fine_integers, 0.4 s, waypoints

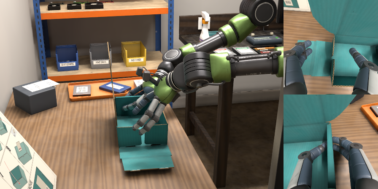R 483 -116 37, 82 2 -57, 4 -100 1, 3, tips 0 -10 143, 12 10 145, -12 10 145. L 453 113 100, 68 1 -74, 2 -100 0, 99, tips 0 59 145, 12 -57 147, -12 -57 147. Base. Camera 513 1135 596, -6 -92 -38, -100 8 -2
48302,-11619,3700,-27771,-546,-14478,344,0,-1017,14283,1152,1037,14548,-1151,1037,14502,45256,11326,9959,-29232,-302,-11387,9879,0,5873,14536,1152,-5705,14663,-1151,-5727,14663,0,0,0

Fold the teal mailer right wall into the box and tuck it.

48436,-11699,2832,-27639,-494,-14735,0,0,717,13425,1151,-552,13878,-1152,-331,13931,44789,18382,9959,-31013,-456,-6197,10007,0,5897,14521,1151,-5792,14711,-1151,-5780,14716,-46,-6,1
